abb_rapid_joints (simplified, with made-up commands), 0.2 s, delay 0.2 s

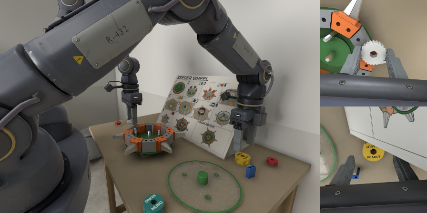R joints -4 56 -12 61 -12 63 90, 620 -236 63, 0 0 -100, 100 5 0, 65. L joints -21 28 2 120 -28 44 46, 363 100 94, 0 0 -100, -3 100 0, 42. Torso joints 491. Base. Camera 175 -487 300, 47 85 -24, 87 -49 -2
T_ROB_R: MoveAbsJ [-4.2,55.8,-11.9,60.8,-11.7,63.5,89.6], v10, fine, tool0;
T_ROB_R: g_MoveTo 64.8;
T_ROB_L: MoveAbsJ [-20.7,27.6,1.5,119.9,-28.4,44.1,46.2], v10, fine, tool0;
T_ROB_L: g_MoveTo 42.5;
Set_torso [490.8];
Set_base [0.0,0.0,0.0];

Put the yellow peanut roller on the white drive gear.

T_ROB_L: MoveAbsJ [-28.1,39.1,2.9,106.7,-25.9,48.0,60.7], v300, fine, tool0;
T_ROB_L: g_MoveTo 32.6;
